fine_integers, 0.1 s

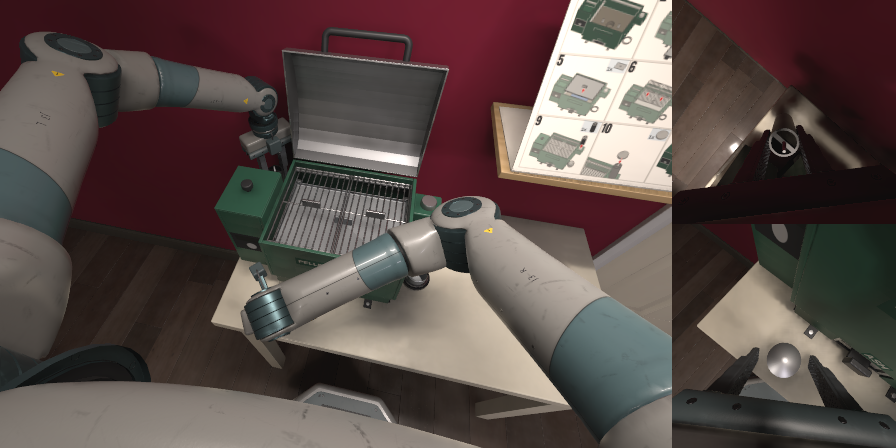R 344 197 23, 30 17 -94, 49 -87 0, 88. L 708 320 92, 0 -1 -100, 75 -66 0, 44. Base. Head 12 55. Camera 127 18 759, 56 12 -82, 21 -98 0
34397,19716,2340,-29106,-7691,-5098,8775,70813,32012,9243,28592,12897,-23,4399,0,0,0,2101,9600

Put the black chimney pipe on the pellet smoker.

34379,19720,2370,-29104,-7690,-5100,8775,69895,32690,14688,28592,12898,-35,3413,7,2,-3,2094,9596
